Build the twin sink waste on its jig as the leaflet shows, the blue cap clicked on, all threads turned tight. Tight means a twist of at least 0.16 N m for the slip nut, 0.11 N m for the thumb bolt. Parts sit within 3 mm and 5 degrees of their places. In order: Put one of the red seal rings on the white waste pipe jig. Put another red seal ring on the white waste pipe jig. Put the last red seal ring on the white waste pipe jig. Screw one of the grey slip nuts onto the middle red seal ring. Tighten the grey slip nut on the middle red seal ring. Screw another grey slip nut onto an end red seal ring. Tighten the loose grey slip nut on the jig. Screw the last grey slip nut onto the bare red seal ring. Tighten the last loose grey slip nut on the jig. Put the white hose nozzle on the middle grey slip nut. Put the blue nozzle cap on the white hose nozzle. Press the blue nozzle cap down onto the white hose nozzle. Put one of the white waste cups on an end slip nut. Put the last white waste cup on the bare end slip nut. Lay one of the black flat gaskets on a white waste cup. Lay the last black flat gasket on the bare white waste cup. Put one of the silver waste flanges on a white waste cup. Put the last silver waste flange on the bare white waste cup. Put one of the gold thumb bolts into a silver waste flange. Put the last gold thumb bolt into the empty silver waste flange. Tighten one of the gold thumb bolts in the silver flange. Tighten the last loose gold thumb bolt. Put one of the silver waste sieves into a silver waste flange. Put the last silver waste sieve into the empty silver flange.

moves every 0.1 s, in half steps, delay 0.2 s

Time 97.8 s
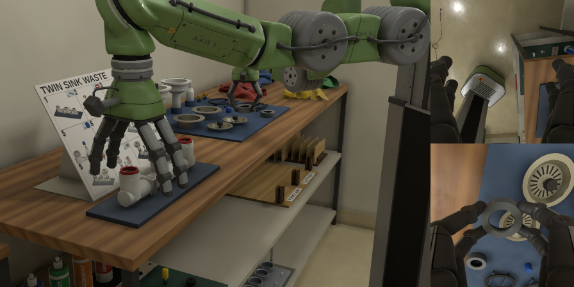C518 R525601669500600501400500505039t519472646i518527646m482527646r482472646e566562607 L471570430500600500418500557126t518574647i518426647m482426647r482574647e541522460

R471492451500462500500
R471490451500462500500
R474490452498462501500
R474492454498462501500
R476494453498464501500
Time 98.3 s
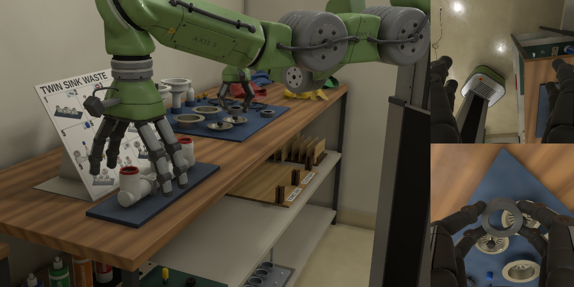C518 R517599656500600501404500471039t519472646i518527646m482527646r482472646e566561600 L471570430500600500418500557126t518574647i518426647m482426647r482574647e541522460

R476492453500464500500
R476492453500462500500
R476492453498462501500
R477492455498462501500
R477492455500462500500
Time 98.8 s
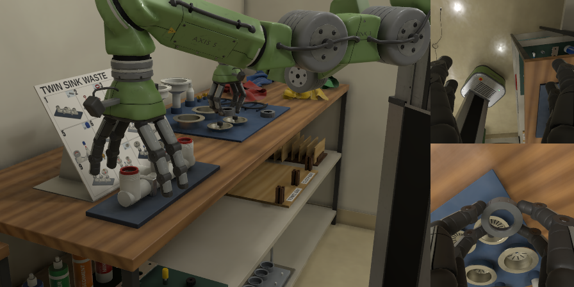C518 R510597643500600500421501439039t519472646i518527646m482527646r482472646e566559596 L471570430500600500418500557126t518574647i518426647m482426647r482574647e541522460

R477494457501464502500
R479494456498464501500
R479492456498462501500
R480492458500462500500
R482492459500462500500
